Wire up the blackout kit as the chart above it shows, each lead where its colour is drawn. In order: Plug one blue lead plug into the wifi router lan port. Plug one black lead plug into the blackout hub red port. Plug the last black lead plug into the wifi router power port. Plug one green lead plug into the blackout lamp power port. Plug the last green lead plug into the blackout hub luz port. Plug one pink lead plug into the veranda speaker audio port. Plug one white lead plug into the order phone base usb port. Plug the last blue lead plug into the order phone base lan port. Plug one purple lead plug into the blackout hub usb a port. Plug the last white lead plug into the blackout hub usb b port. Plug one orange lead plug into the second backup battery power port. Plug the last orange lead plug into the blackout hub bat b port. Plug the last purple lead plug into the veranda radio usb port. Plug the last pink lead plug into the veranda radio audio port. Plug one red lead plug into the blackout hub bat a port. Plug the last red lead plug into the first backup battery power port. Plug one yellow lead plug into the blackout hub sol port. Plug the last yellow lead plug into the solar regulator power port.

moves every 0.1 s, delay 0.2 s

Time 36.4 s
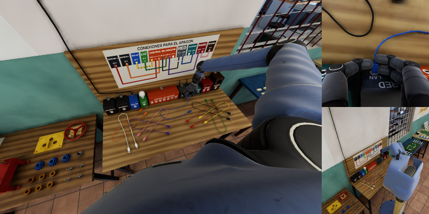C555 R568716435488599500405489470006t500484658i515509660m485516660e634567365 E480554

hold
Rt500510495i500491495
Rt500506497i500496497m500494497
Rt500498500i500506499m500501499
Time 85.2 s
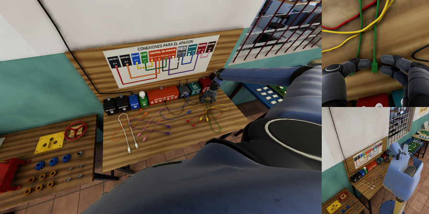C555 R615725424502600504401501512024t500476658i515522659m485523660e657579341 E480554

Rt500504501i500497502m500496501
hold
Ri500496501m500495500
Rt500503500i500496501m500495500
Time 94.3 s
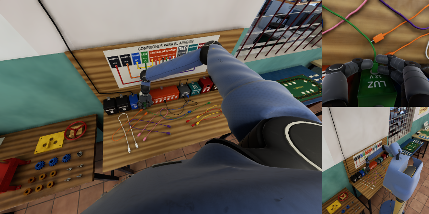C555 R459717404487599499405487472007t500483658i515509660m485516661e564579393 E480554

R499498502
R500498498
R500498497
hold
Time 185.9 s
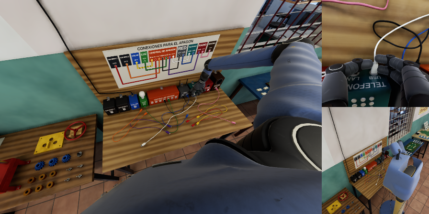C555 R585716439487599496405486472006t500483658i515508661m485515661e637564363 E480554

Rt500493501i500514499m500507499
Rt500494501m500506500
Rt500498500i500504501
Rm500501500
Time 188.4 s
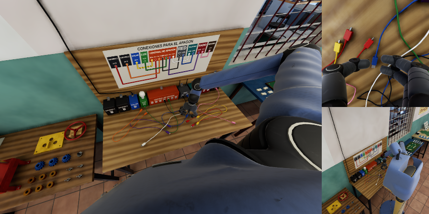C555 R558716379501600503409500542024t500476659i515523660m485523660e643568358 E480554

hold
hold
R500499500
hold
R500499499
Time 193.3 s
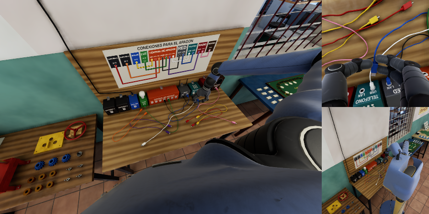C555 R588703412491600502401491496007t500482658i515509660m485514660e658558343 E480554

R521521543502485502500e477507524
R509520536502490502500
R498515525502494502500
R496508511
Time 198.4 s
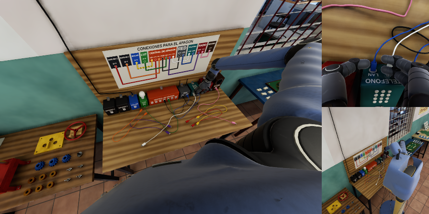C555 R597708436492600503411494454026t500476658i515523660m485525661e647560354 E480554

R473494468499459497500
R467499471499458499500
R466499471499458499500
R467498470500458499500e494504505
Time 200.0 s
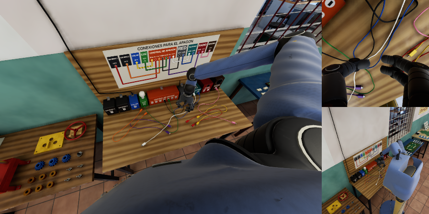C555 R545705386501600498598498483025t500476658i515523660m485523660e633558368 E480554

R468499470500459501500
R469500470500459500500
R467498470500458501500
R468498470500458501500
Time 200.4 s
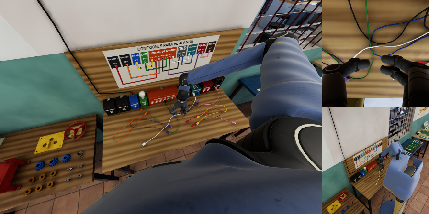C555 R533706375501600500593499537025t500476658i515523660m485523660e623563374 E480554

R468500470500458501500e470501517
R469509471499460500500
R471518474499464499500
R479523480499473499500
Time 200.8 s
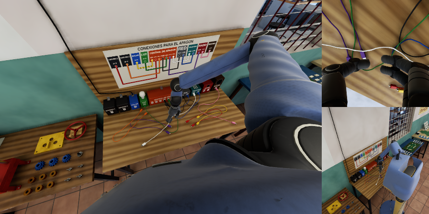C555 R518709361501600500548500588025t500476658i515523660m485523660e608565382 E480554

R487522487499483499500
R494513494500492500500
R498503497
hold
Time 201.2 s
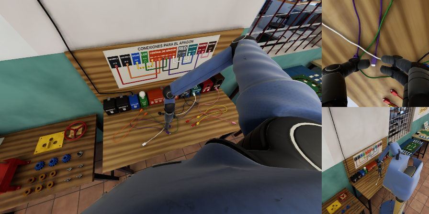C555 R514717357503600499527500596025t500476658i515523660m485523660e597571386 E480554

hold
R506499496502500499500
R514500492505500498500
R520500490507500498500e509500497
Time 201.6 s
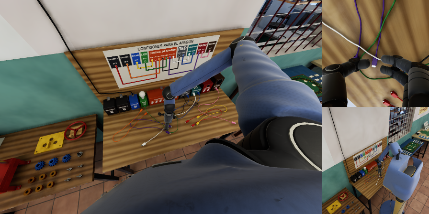C555 R515717356503600501527498596025t500476658i515523660m485523660e598571386 E480554

R521501490508501498500e510504496
R517504491507501498500e513513494
R512508493504500498500e515521491
R506512496502500499500e511519492
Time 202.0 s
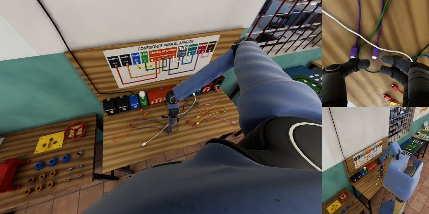C555 R523718353506599510528488595025t500476658i515523660m485523660e601574384 E480554

R501513498e505515494
R499510498e502509497
R498506499
R492502502
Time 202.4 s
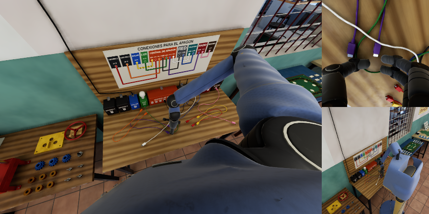C555 R524723352507599512528487595025t500476658i515523660m485523660e603580382 E480554

R486500505
R482499507
R482499507
R482499506
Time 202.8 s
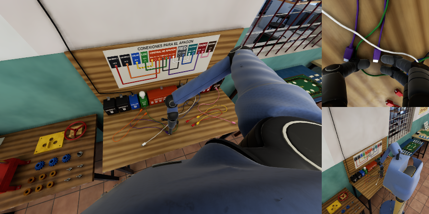C555 R520724355506599512528487595025t500476658i515523660m485523660e598581384 E480554

R483499506
R489500503
R496502500
R500502499t500500501m500499500
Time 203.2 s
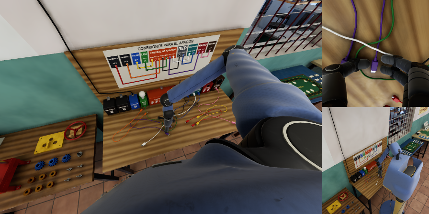C555 R513724357506599512528487595025t500476658i515523660m485523660e592582386 E480554

Rt500500501
hold
hold
Rt500504501i500495501m500495500
hold
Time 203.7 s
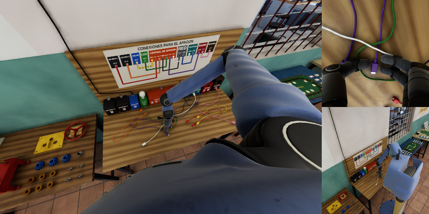C555 R513724357506599511528487595024t500477658i515523660m485522660e592582386 E480554

Ri500495500m500495500
Rt500504500i500494499m500495499
Ri500494499m500495499
Rt500504500i500495500m500495500
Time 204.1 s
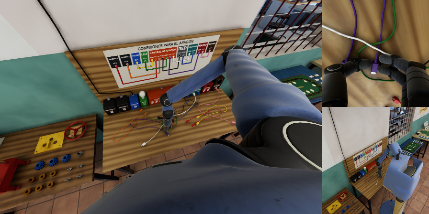C555 R513724357506599511528487595013t500480658i515516660m485516660e592582386 E480554

Rt500499500i500495500m500500501
Ri500495500m500501500
Ri500495500
Ri500495500
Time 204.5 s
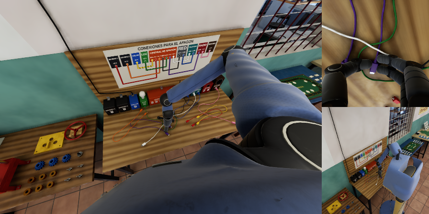C555 R513724357506599512528487595011t500480658i515511660m485515661e592582386 E480554

Ri500495500
Rt500504499i500497498m500496498
Rt500509497i500495496m500493497
Rt500512495i500492494m500490495
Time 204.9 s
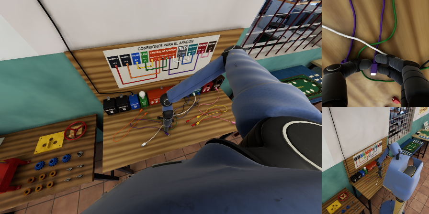C555 R513724357506599512528487595009t500480658i515508661m485515660e592582386 E480554

Rm500491496
Rt500511495m500491496
hold
hold
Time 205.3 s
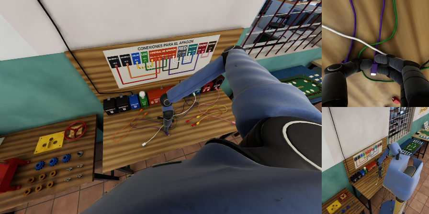C555 R513724357506599512528487595007t500481658i515508660m485514660e592582386 E480554

R500490499t500511495m500491496
R501478500501502499500
R502464504501512500500e506476502
R503458508500523500500
R504467514500533500500
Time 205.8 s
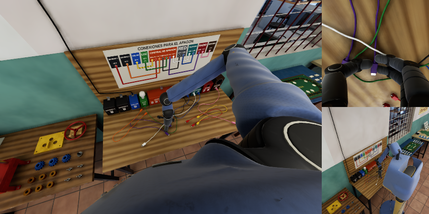C555 R514718357507599512531486594007t500482658i515508660m485514660e593576386 E480554

R506483517500539500500
R507494518500543500500
R507498518500543500500e511499496
R506500518501542500500e510498497
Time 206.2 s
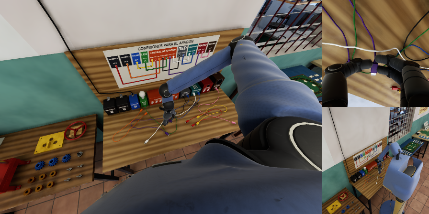C555 R517707365511599507578487561007t500482658i515508660m485514660e598571386 E480554

R506500518501542500500
R506499517501542500500
R507499518501541500500
R508500518502541500500
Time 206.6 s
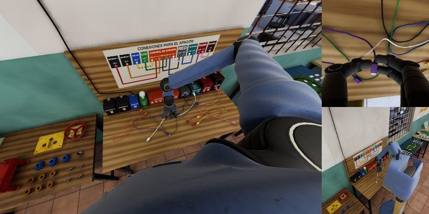C555 R519707372513599501599487510007t500482658i515508660m485514660e602571384 E480554

R507499518502542499500e514502494
R506499517501542499500e513502494
R506499518501542500500e513503493
R507500518501542500500e516503492
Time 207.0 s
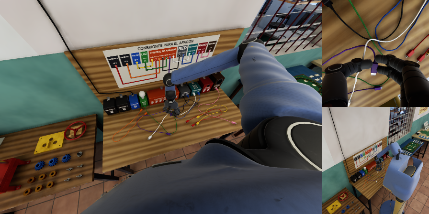C555 R522708380512599495586487450007t500482658i515508660m485514660e607572381 E480554

R507499518501542499500
R508500517501542499500
R508500517501542499500
R507499517501542499500
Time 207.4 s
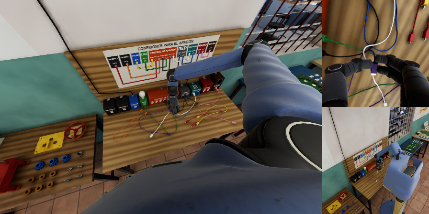C555 R526709389507599489532488406007t500482658i515508660m485514660e614574378 E480554

R507499518501542499500e513504492
R507499518500542499500e513503492
R507499518500542499500e512505492
R508500517500542499500e513507491
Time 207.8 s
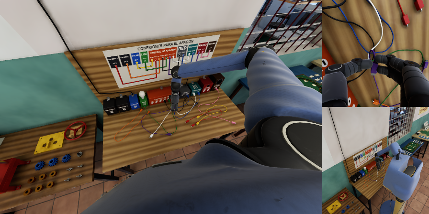C555 R529709396502599488478488403007t500482658i515508660m485514660e619576375 E480554

R507501518500542499500e511507492
R503506524499540500500
R500511529497537501500
R497515528497527502500
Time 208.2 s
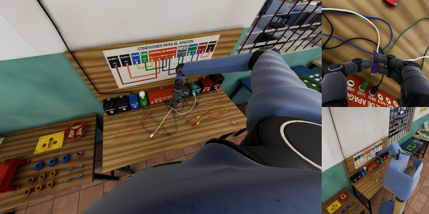C555 R532710405496599488425488435007t500482658i515508660m485514660e623579372 E480554

R495514522497516502500
R495507511499507501500
R498501503500503500500
hold
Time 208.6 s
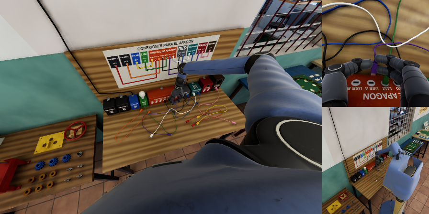C555 R530716415489598485408484465007t500482658i515508660m485514660e620584372 E480554

R500498498
hold
hold
hold
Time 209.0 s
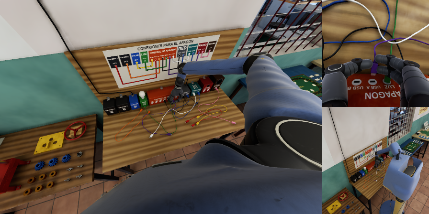C555 R530716416488598485407484467007t500482658i515508660m485514660e620584372 E480554

hold
R498498502501500498500
R496498506502501497500
R496498507501501497500
R497498506
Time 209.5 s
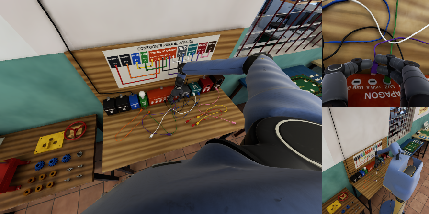C555 R530716417490599486407486467007t500482658i515508660m485514660e618584373 E480554

R497498505
R498499504
R498499504
R498499504
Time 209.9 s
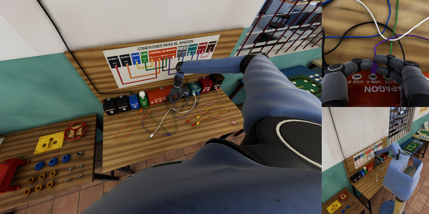C555 R529716420492599486406487467007t500482658i515508660m485514660e616584375 E480554

R497499504
R497498505
R497498506
R497498508
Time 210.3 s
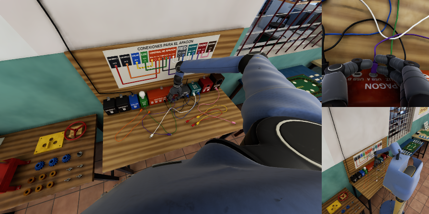C555 R528716422492599486406487467007t500482658i515508660m485514660e615584376 E480554

R496499509e491499505
R495499509e491498505
hold
R496498507
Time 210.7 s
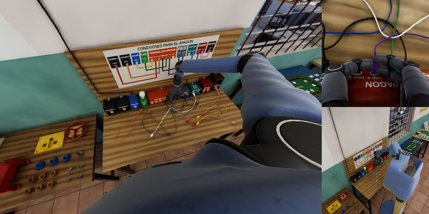C555 R528716423492599487407488466007t500482658i515508660m485514660e613584377 E480554

R496498507
R496498507499501499500
hold
R496498505
